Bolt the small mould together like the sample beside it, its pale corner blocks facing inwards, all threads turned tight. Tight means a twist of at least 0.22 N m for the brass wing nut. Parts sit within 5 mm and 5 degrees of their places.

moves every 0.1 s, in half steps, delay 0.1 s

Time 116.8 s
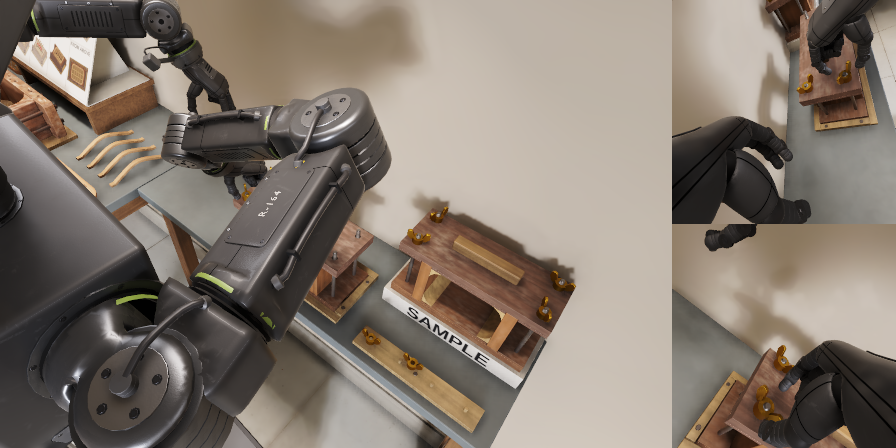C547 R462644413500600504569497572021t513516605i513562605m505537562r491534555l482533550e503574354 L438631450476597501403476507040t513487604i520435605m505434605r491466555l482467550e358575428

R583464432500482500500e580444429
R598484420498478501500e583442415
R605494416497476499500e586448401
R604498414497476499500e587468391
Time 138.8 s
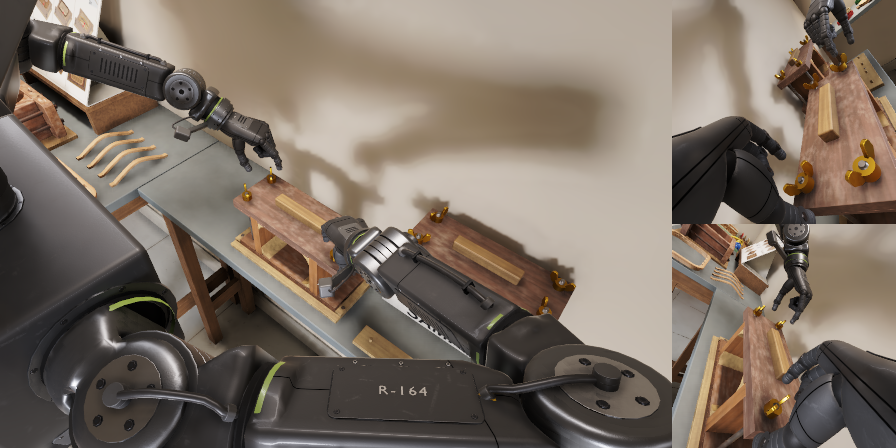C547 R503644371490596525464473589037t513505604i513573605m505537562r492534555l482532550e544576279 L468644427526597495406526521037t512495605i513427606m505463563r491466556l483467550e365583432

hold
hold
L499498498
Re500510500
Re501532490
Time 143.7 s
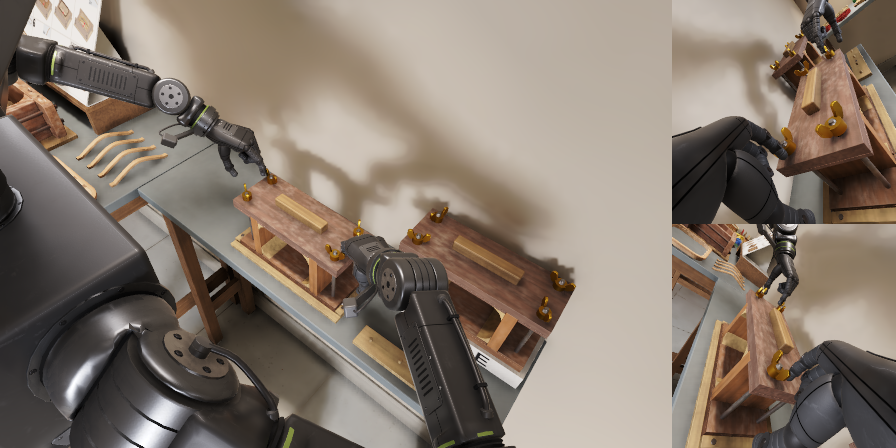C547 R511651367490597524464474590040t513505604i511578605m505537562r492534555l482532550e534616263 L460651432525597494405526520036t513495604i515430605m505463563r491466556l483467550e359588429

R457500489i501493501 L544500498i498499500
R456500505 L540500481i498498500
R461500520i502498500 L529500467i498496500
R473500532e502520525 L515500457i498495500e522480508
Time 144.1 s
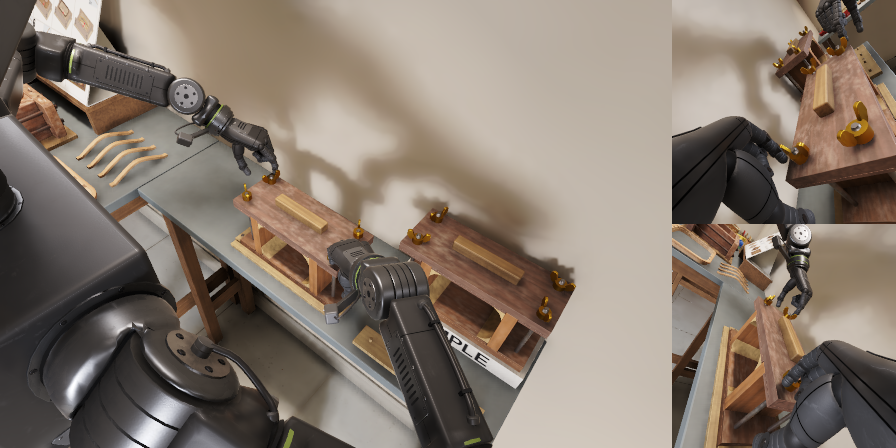C547 R504651365490597524464474590035t513505604i511569606m505537562r492534555l482532550e534617262 L467651431525597494405526520034t513495604i512432605m505463563r491466556l483467550e365587432

R487498539i502502500e502524547 L498500453i499494500
R504498540i501504500e503518546 L482498457i500495500
R518500536i500506500 L468500466i501496500
R531498525i500507500 L458498479i502499500
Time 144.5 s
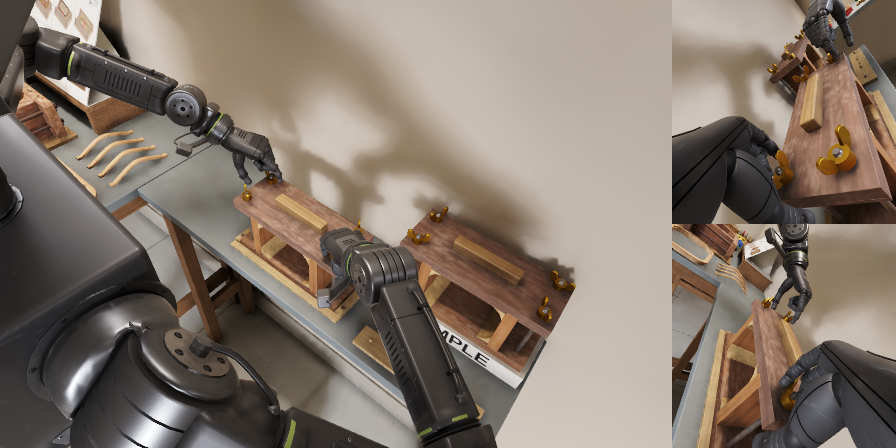C547 R503651372490597524464474590034t513505604i514568606m505537562r492534555l482532550e534620268 L467651424525597494405526519038t513495604i510425605m505463563r491466556l483467550e367585432

R538498511i499507499 L456500498i503501500
R541498497i499506499 L457500514i503503500
R537500481i498504499 L467500531i502504500
R530500469 L483498540i501505501
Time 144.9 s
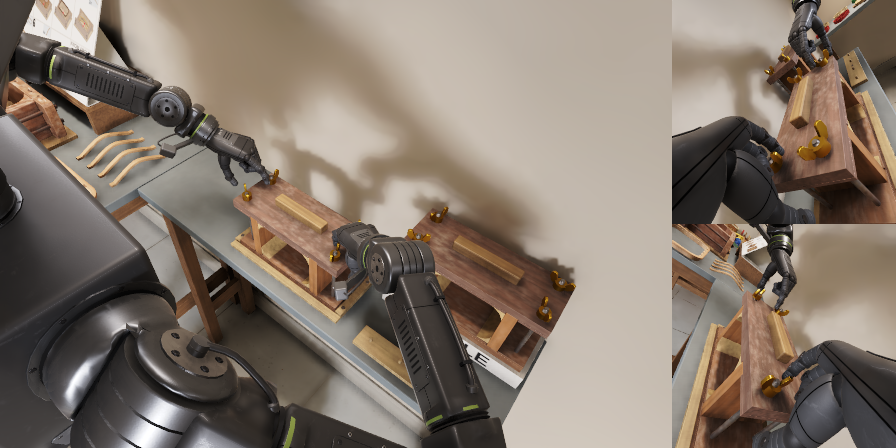C547 R509651374490597524463474589038t513505604i514576605m505537562r492534555l482532550e535620271 L459651425525597494405526520040t513495604i513422605m505463563r491466556l483467550e359586429

R516500459i498499500 L501498542i500506501
R502500456i498497500 L518498539i499507501
R486500459i499495501 L531500530
R472500468i500493501 L540500514
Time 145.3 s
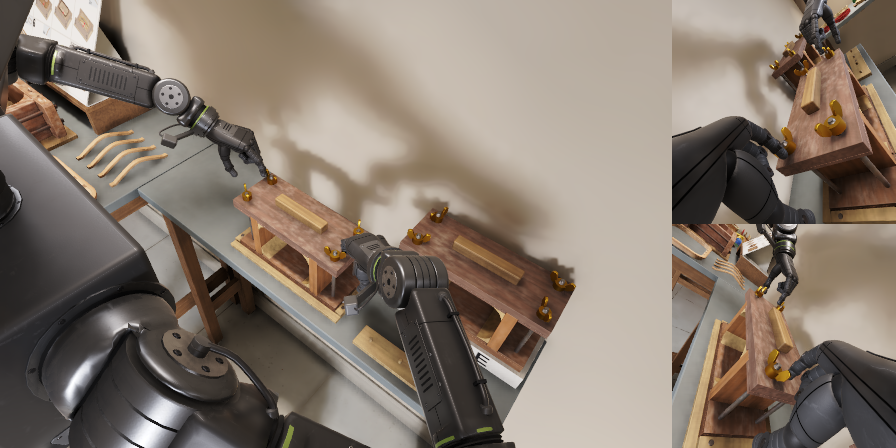C547 R512651368490597524464474590040t513505604i511579604m505537562r492534555l482532550e535617264 L460651432525597494405526520036t513495604i515429606m505463563r491466556l483467550e359587429

R461500480i501492501 L544500498i498499499
R455500493i502493501 L539498480i498498499
R456500509i502495501 L530498466i498496499
R463498524 L517498456i498494500
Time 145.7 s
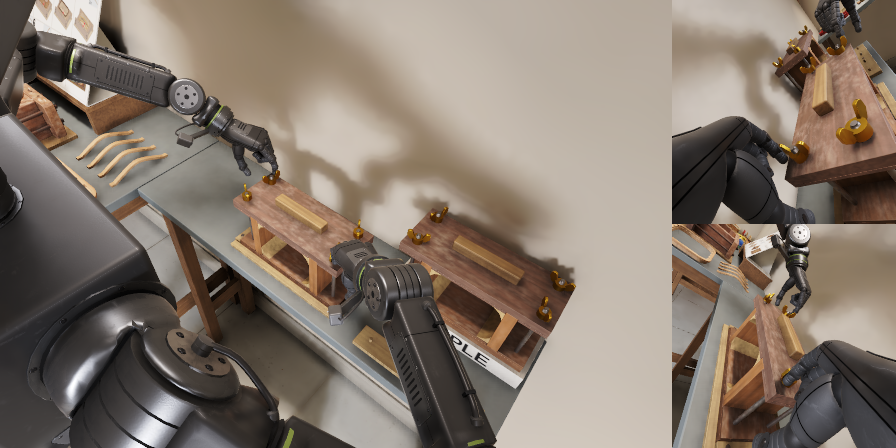C547 R507651365491597524464474590036t513505604i511572605m505537562r492534555l482532550e534616261 L466651432525597494405526520034t513495604i513433605m505463563r491466556l483467550e365587432

R477498534i502501500 L498500453i499494500
R493498540i501503500 L481500455i500495500
R509500540i501504500 L467500467i501496500
R522500534i500506500 L456498480i502498500
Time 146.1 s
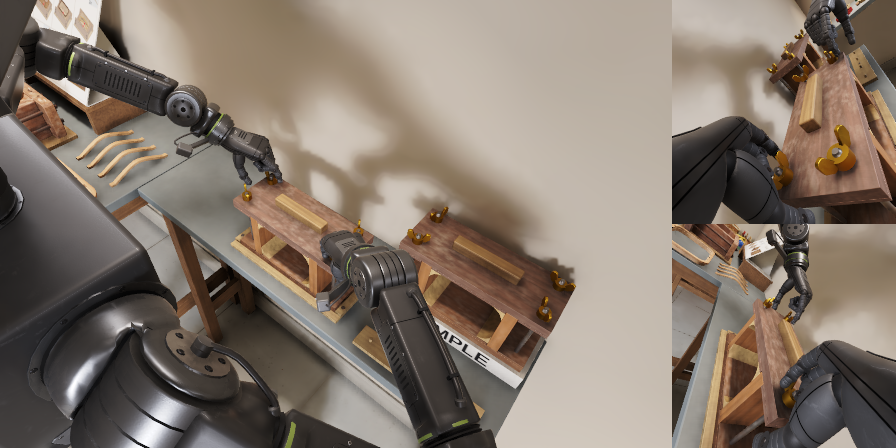C547 R503651371490597524464474590034t513505604i513567606m505537562r492534555l482532550e534620267 L467651424525597494405526519038t513495604i510425605m505463563r491466556l483467550e367585432

R533498522i500507500 L454498499i503501500
R540500507i499507499 L458500515
R542500492i499506499 L469500529i502504500
R537500476i498504499 L483500540i501506501
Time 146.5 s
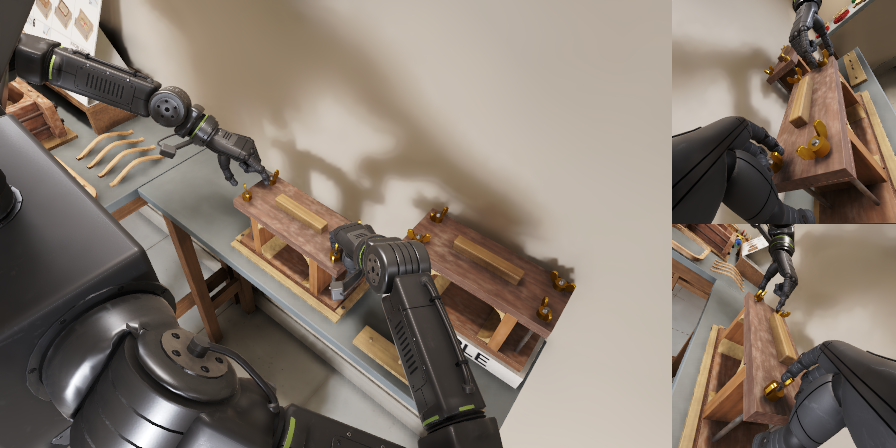C547 R508651374490597524463474589037t513505604i514574605m505537562r492534555l482532550e534621271 L459651425525597494405526520040t513495604i513422605m505463563r491466556l483467550e359586429

R525498465i498501500 L501498542
R510498460i498498500 L517498537i499507501
R491500460i498496500 L532498524
R481498467i499494501 L535492511501498502500i498503500
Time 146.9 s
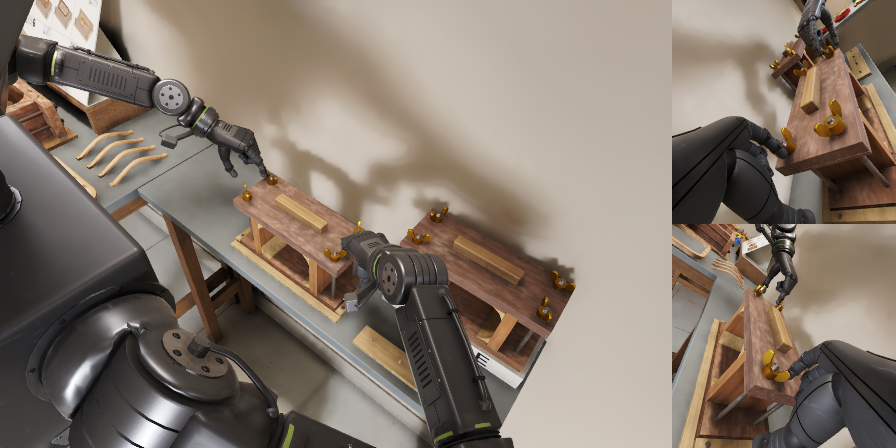C547 R512651369490597524464474590040t513505604i512579605m505537562r492534555l482532550e534618266 L460651431525597494405526520036t513495604i515429606m505463563r491466556l483467550e359588429

R483490480498500501500i501494501 L527472502503498505500i498500500
R489480490497498499500t500504500i502497501 L516458495502492511500t500496500i498503499
R493474497496498498500t500510500i502499500 L511460488502474518500t500490500i499506499
R494470499496496498500t500511500i502500500 L512470485502454525500t500487501i499505500e524460508
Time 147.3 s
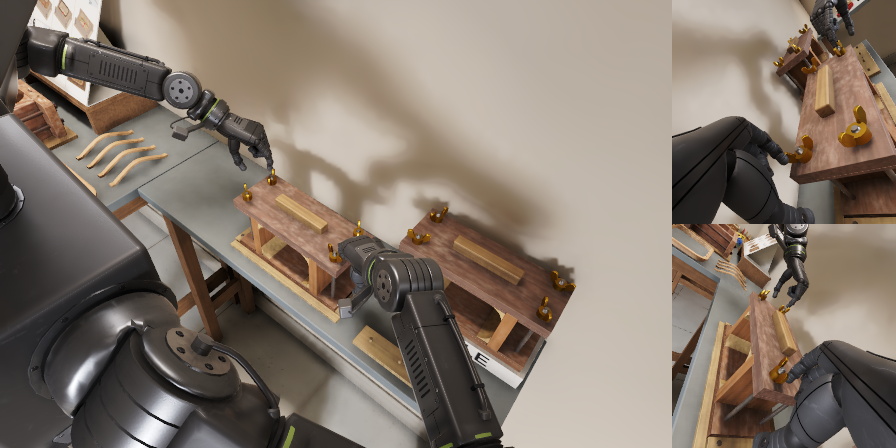C547 R510650366491597523464475590036t513507604i510576605m505537562r492534555l482532550e534616262 L464647432521598495404522518031t513493604i513435605m505463563r491466556l483467550e363585431

R494470502494494499500t500510500 L515478483502440529500t500488500e531480511
R492476510490480495500t500508500 L521482484498418534500t500491500i500504500
R490482521483462492500t500498500i501495501 L526486485494396535500t500496500i500505500
R486484530480446487500t500506499i501484500m500500499r500500499l501501499 L524488489494378523500t500499500i500503500
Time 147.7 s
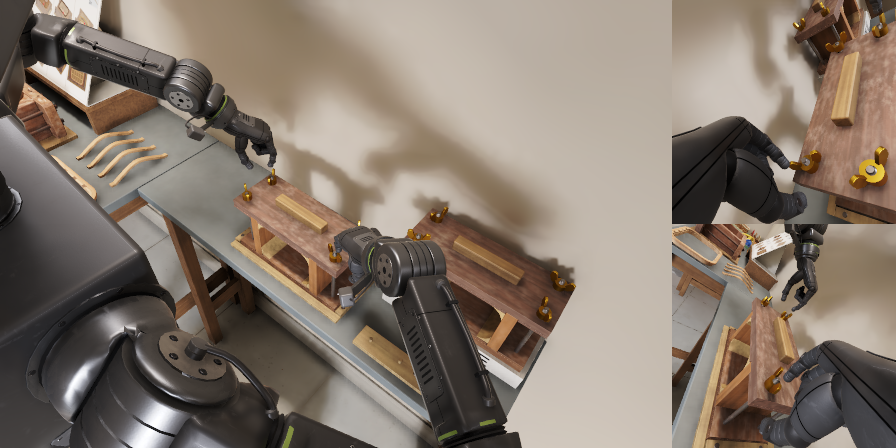C547 R509645367491598518457480588024t513519604i512576605m505537562r492534555l482532550e536615265 L466644429503600499402503481015t513479604i512440605m505464563r491466556l483467550e368581433

R483486532478438484500t500501500i500495500m500500501r500500501l501500500e519496614 L518492491498370511500t501491498i502511498m500500498r500500498l500500499e602484518
R478488533478434481500t500502500i500495499m500500501r500500501l500500501e521474617 L511494491503368501500t500498499i500503499m500500499r500501500l499500500e612468511
R477488531480434480500t500502501i500495500e520450613 L508496490505368497500t501493498i501507498m500500499r500500499l500500499e634436497
R481492526487436484500t500502500i500491500e517442596 L507498488506368498500t500504501i499496501m500500501r500500501l500500501e658400476
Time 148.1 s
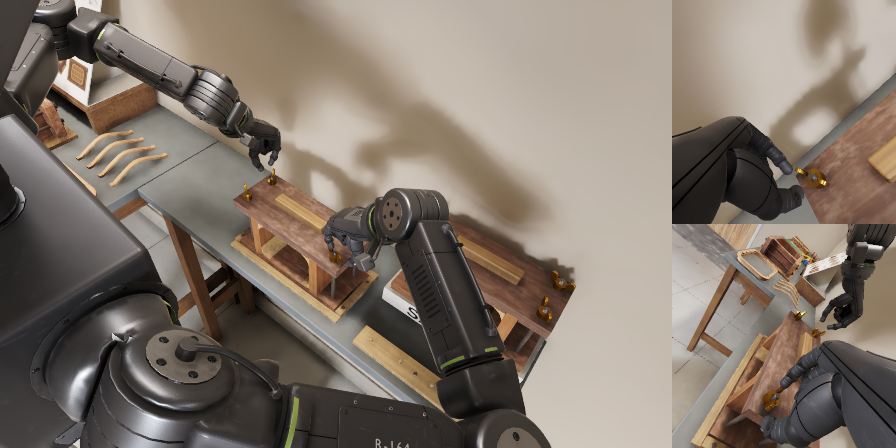C547 R506644372497600502427496569018t513520604i513566605m505537563r492534556l482533550e539615283 L469643428497600496441495419006t513474603i513447604m505464561r491466555l482467550e385578436

R487494520496438491500t500507498i500493499m500500499r500500499l500500499e511446576 L506500491507368500500e673378448
R493498514502446499500t501520494i502482495m500500497r500500498l501500498e505460556 L505498492507370503500t499504501e668384428
R494498509503454505500t500499500i500498500m500500499r499500500l501500500e502470544 L505496492507376503500e648410419
R494498506503466505500t500501500i500497500r500501500e499478532 L503494493506396501500e611440428
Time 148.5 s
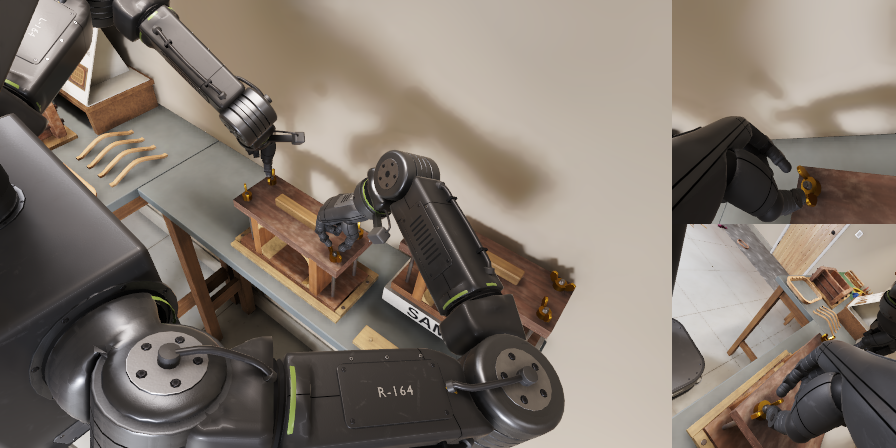C547 R505643376502600499408502539000t513533602i514550603m505537561r492534555l482533549e541606297 L471643427500600498514498401011t513477604i513444605m505464562r491466556l482467550e411561429

R494500506502476503500t500490503i499506503m500500502r500500501l500500501e499484524 L503496493504422502500e578468447
R496500505501486502500i499503501m500500501e500490514 L500498496501454502500
hold
hold
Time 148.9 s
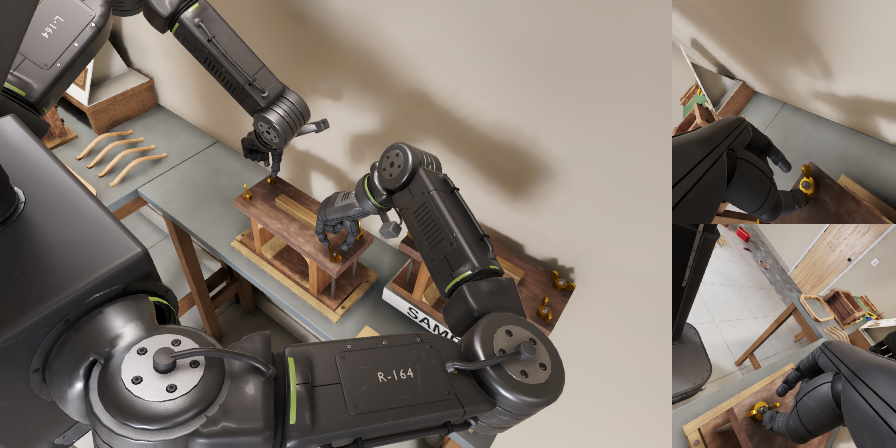C547 R504643377500600500403500526008t513525604i513555605m505537562r492534556l482533550e541603302 L471643426500600500553500415011t513477604i513444605m505464562r491466556l482467550e426553420

hold
hold
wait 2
L497500502
hold
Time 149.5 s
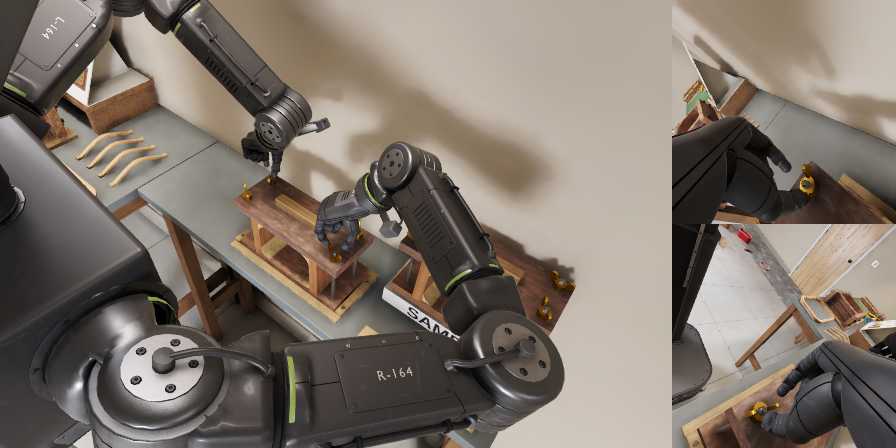C547 R504643377499600500403499525010t513523605i513556605m505537562r492534556l482533550e541602302 L471643426500600500555500416011t513477604i513444605m505464562r491466556l482467550e427553419

hold
hold
hold
R497510495500504500500 L496512498500502500500e512496490
R496522493500506500500e502500492 L496524498500506500500e522494483
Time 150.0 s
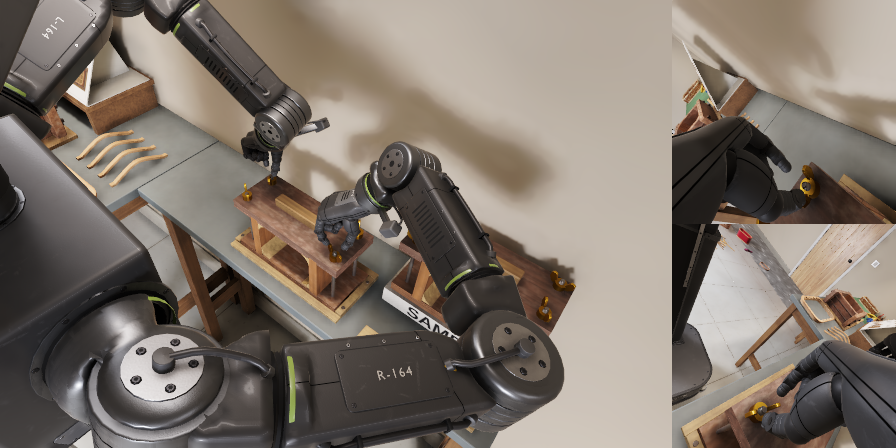C547 R504643377499600500403500525010t513523605i513556605m505537562r492534556l482533550e541602302 L471643426500600500555500416011t513477604i513444605m505464562r491466556l482467550e427553419

R496530493500508500500e502498492 L496532498502508499500e524500485
R498530497502510499500e503492493 L499530498502510499500
R499524498501514497500e502498492 L497524499502514499500
R499518498499520498500t500502500i500499500 L497518499500518500500t500498500i500502500
